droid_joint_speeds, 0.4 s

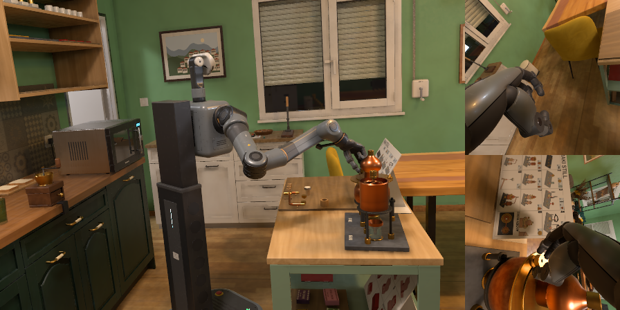R joints -30 49 35 119 39 -65 -14, 378 -645 1008, -2 -49 -87, 100 -1 -1, 27, tips 17 25 123, 25 69 125, 6 68 125, -13 40 61. L joints 10 37 10 126 39 -97 13, 521 351 1057, 0 0 -100, -100 9 0, 17, tips 17 -23 108, 26 -69 109, 6 -44 75, -13 -40 67. Torso joints 700. Base. Camera -1164 -1654 1464, 63 75 -20, 75 -65 -8

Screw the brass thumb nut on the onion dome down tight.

[-0.14, 0.12, 0.35, -0.28, 1.35, 0.07, -1.54, 0.72, 0.000, 0.000, 0.000, 0.000, 0.000, 0.000, 0.000, 0.000, 0.000, 0.001, -0.001, 0.010, 0.00, 0.00, 0.01, 0.00, 0.00, 0.00, 0.00, 0.82, 0.000, 0.000, 0.000, 0.000, 0.000, 0.000, 0.000, 0.000, 0.000, 0.000, 0.000, 0.000, -0.001, 0.000, 0.000, 0.000]
